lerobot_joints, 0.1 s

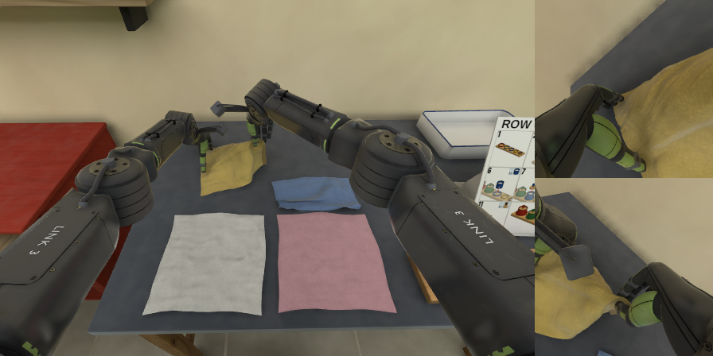R joints 84 -5 -88 37 60 -57 42, 691 36 118, 1 0 -100, 99 13 1, 0, tips 16 42 122, 20 56 126, 5 56 125, -13 50 122, -27 52 109. L joints 77 6 -94 11 87 -41 9, 734 208 16, -4 0 -100, -100 -1 4, 96, tips 15 12 123, 21 -105 125, 4 -107 125, -12 -107 122, -28 -104 102. Torso joints 404. Base. Head 0 46. Camera 104 1 574, 69 0 -72, 0 -100 0
{"right_j1.pos": 84.2, "right_j2.pos": -4.9, "right_j3.pos": -87.8, "right_j4.pos": 36.7, "right_j5.pos": 59.9, "right_j6.pos": -56.8, "right_j7.pos": 42.4, "right_grip.pos": 0, "right_thumb_x.pos": 16.4, "right_thumb_y.pos": 41.8, "right_thumb_z.pos": 122.1, "right_index_x.pos": 20.3, "right_index_y.pos": 56.0, "right_index_z.pos": 125.6, "right_middle_x.pos": 4.6, "right_middle_y.pos": 55.9, "right_middle_z.pos": 124.6, "right_ring_x.pos": -12.6, "right_ring_y.pos": 50.2, "right_ring_z.pos": 121.6, "right_little_x.pos": -27.2, "right_little_y.pos": 52.3, "right_little_z.pos": 109.2, "left_j1.pos": 76.6, "left_j2.pos": 5.6, "left_j3.pos": -93.8, "left_j4.pos": 11.1, "left_j5.pos": 87.5, "left_j6.pos": -41.1, "left_j7.pos": 8.8, "left_grip.pos": 100, "left_thumb_x.pos": 15.0, "left_thumb_y.pos": 12.1, "left_thumb_z.pos": 122.9, "left_index_x.pos": 21.4, "left_index_y.pos": -104.7, "left_index_z.pos": 124.6, "left_middle_x.pos": 3.8, "left_middle_y.pos": -106.6, "left_middle_z.pos": 124.9, "left_ring_x.pos": -12.3, "left_ring_y.pos": -106.6, "left_ring_z.pos": 121.5, "left_little_x.pos": -28.2, "left_little_y.pos": -104.2, "left_little_z.pos": 102.3, "t1.pos": 404.3, "forward.pos": 0.0, "left.pos": 0.0, "turn_left.pos": 0.0, "pan.pos": 0.0, "tilt.pos": 46.1}

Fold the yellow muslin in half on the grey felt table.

{"right_j1.pos": 84.2, "right_j2.pos": -4.9, "right_j3.pos": -87.8, "right_j4.pos": 36.7, "right_j5.pos": 60.0, "right_j6.pos": -56.8, "right_j7.pos": 42.4, "right_grip.pos": 0, "right_thumb_x.pos": 16.7, "right_thumb_y.pos": 54.0, "right_thumb_z.pos": 116.8, "right_index_x.pos": 20.1, "right_index_y.pos": 44.2, "right_index_z.pos": 121.2, "right_middle_x.pos": 4.8, "right_middle_y.pos": 52.5, "right_middle_z.pos": 122.7, "right_ring_x.pos": -12.6, "right_ring_y.pos": 50.1, "right_ring_z.pos": 121.6, "right_little_x.pos": -27.1, "right_little_y.pos": 52.2, "right_little_z.pos": 109.2, "left_j1.pos": 77.2, "left_j2.pos": 7.8, "left_j3.pos": -95.0, "left_j4.pos": 15.5, "left_j5.pos": 86.1, "left_j6.pos": -42.0, "left_j7.pos": 12.1, "left_grip.pos": 100, "left_thumb_x.pos": 15.0, "left_thumb_y.pos": 12.2, "left_thumb_z.pos": 122.9, "left_index_x.pos": 21.4, "left_index_y.pos": -105.5, "left_index_z.pos": 124.6, "left_middle_x.pos": 3.0, "left_middle_y.pos": -109.4, "left_middle_z.pos": 124.9, "left_ring_x.pos": -12.2, "left_ring_y.pos": -106.9, "left_ring_z.pos": 121.4, "left_little_x.pos": -28.6, "left_little_y.pos": -103.8, "left_little_z.pos": 102.3, "t1.pos": 404.2, "forward.pos": 0.0, "left.pos": 0.0, "turn_left.pos": 0.0, "pan.pos": 0.0, "tilt.pos": 46.1}
